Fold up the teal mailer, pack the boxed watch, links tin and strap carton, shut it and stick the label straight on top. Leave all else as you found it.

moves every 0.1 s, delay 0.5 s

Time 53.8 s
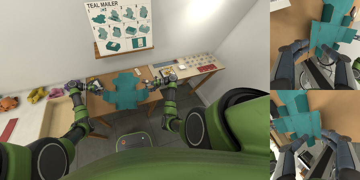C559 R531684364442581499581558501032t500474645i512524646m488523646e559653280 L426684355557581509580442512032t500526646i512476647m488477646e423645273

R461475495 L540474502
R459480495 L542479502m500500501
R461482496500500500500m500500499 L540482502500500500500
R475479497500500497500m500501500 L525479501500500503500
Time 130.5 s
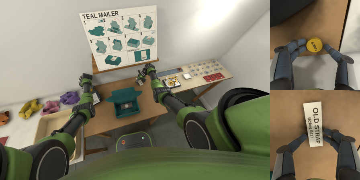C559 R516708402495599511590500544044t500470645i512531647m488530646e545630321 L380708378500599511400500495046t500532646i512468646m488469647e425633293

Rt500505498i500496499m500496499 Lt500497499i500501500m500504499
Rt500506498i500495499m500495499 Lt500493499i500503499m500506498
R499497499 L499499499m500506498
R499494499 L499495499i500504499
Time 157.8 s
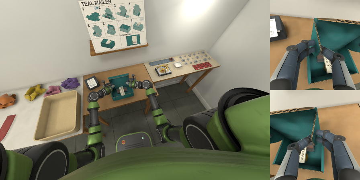C559 R487673382460557572591512540000t500494645i512509644m488509646e550656267 L443674371498556583599488510000t500510644i512493645m488495646e444656239

R506522487513487510500i500492498 L502522486516512499500i500509498m500509496
R506523489514487510500 L501523487517512500500
R506523491515488509500t500511494 L500524489517511501500
R506521493516490508500 L500523491517510502500
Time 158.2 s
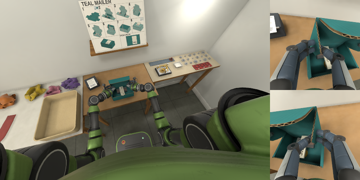C559 R489677377454552572588513546000t500494645i512511645m488509646e552656262 L444677365501552586599487507000t500510644i512493645m488494646e445656232

R503515495512493505500 L500518494513507501500
R501508497i500493498
R500502499502498501500
R499500499
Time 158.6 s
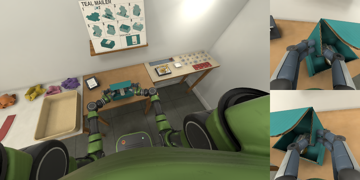C559 R491683373439535571579515560000t500493645i512511645m488510646e553656259 L445683361513535593599486492000t500510645i512492646m488493646e447656229

hold
hold
Rt500507497i500496499m500494497
R499499499t500501500i500499500m500499500
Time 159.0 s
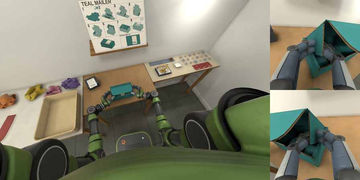C559 R493688371432520570573510568000t500493645i512510645m488510646e553656261 L444688358520519596598489482000t500511645i512493646m488493646e447656230

R499498499t500499500i500501500m500501500
Rt500497500i500503500m500502500
R499497500t500496499i500504500m500504500
R500495498t500490500i500508501m500507500
R505494485t500490500i500511501m500509500 Li500507498
R511493471499500500500i500511501m500508499
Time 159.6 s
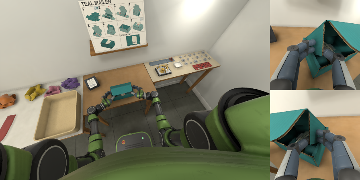C559 R492688370431520570573510568002t500492646i512511645m488511647e553656261 L444688358520519596598490482000t500511645i512494646m488493646e447656230

R522491468495501498500i500504501m500503500
R530487476490502496500i500497500m500499500
R535485496485503493500m500497500
R535486513482503492500
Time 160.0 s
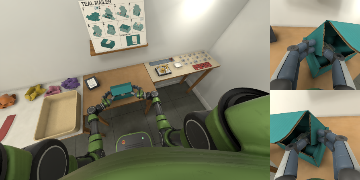C559 R492687370431520570572510568011t500487645i512515646m488516647e553656261 L444688358520519596598490482000t500511645i512494646m488493646e447656230

R525485527480503491500
R513484533479503491500
R499482537479504491500
R489481539479504491500
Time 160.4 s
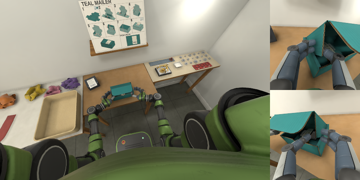C559 R500684361433527569573513567024t500480645i512522647m488521647e553656250 L444688358520519596598490482000t500511645i512494646m488493646e447656231

R479481537479504491500
R470482533479504491500
R457486519481504492500
R446488505484503493500
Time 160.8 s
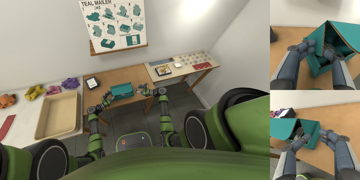C559 R508680368438546563577519561023t500480645i512519646m488519646e553656257 L444688358520519596598490482000t500511645i512494646m488493646e447656231

R438492494486502494500
R435492490487502495500
R435494488488502495500
R438495488488502495500
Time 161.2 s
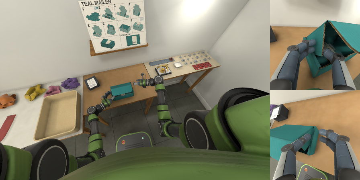C559 R500674382448569550582526551022t500480645i512519646m488519646e551653280 L444688358520519596598490482000t500511645i512494646m488493646e447656230

R458500487
R480506487496501498500
R497509488
R502507491
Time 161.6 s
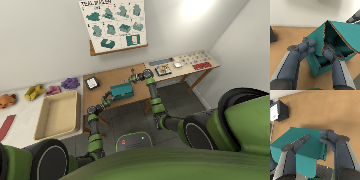C559 R480671381455580538586527544022t500480645i512519646m488519646e543651287 L445688358520519596598489482000t500511645i512494646m488493646e447656230

R503504495
hold
hold
hold
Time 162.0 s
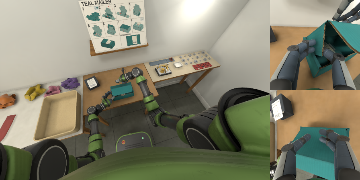C559 R467672377459585532588527540022t500480645i512519646m488519646e539649289 L445688358520519596598489481000t500511645i512494646m488493646e447656230

Lt500487494i500505498m500509496
Lt500490495i500504498m500507497
R501500499 Lt500497499i500501500m500502499
R502501499 L501500499t500501500i500499500m500499500
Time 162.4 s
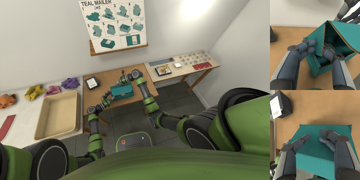C559 R467674375459585532588527540022t500480645i512519646m488519646e540650287 L445688358520519596598489481000t500511645i512494646m488493646e447656230

Lt500502500i500498500m500498500
R502500499 L501499499t500503500i500497500m500497500
L501497500t500504500i500496500m500496500
L502495497t500512500i500484500m500486500
L505494483t500512500i500484500m500485500
L510493467
Rm500500501 L517494455499500500500m500494500
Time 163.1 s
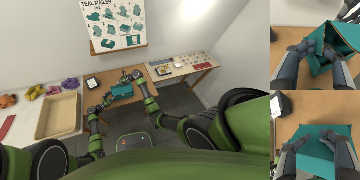C559 R467674375459585532588527540022t500480645i512519646m488519646e540650287 L445688358521519596598489481004t500513645i512492646m488491646e447656230

L523495451498499500500t500501500m500498500
L530496451497498500500
Rm500501500 L535495453496496499500
L539485461495495499500
